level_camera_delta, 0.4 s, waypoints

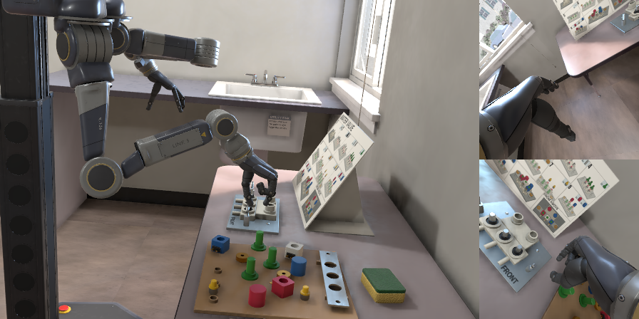R 83 459 1202, 1 100 1, 97 -1 26, 14, tips 15 27 124, 15 68 125, 6 44 73, -10 41 66, -22 39 59. L -250 351 1809, 0 100 0, -99 0 -10, 96, tips 15 12 123, 21 -106 124, 4 -106 125, -13 -107 122, -28 -104 102. Base. Camera 556, 2 28 96, 100 -8 0

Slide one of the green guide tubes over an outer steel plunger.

R506509416500500501499t500500500i500500500m500500501r500500500l500500499 L500500500500500500500
